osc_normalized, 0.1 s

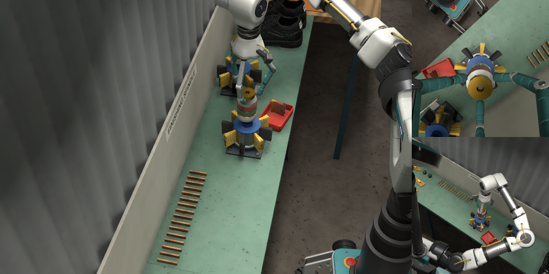R 467 -178 213, 0 0 -100, 98 19 0, 52, tips 0 -32 199, 28 16 199, -28 16 199. Camera 435 956 1195, 10 -69 -71, -99 -10 -4

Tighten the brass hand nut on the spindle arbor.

[0.000, 0.000, 0.000, 0.000, 0.000, 0.000, 0.41, 0.000, 0.000, 0.000, 0.000, 0.000, 0.000, 0.000, 0.000, 0.000]
